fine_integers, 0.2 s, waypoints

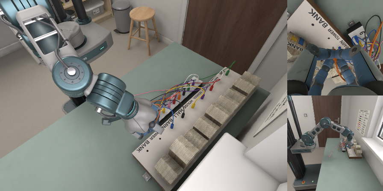R 667 -73 876, 19 37 -91, -9 93 36, 6, tips 0 -9 154, 9 0 154, 0 16 157, -15 0 157. Camera 841 -270 1404, -43 41 -80, 74 68 -5
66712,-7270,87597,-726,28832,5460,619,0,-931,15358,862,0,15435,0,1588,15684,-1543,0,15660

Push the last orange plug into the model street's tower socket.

67554,-6637,86759,39,28103,7192,0,0,501,14478,-1625,0,13636,0,-1587,13493,1541,0,13563
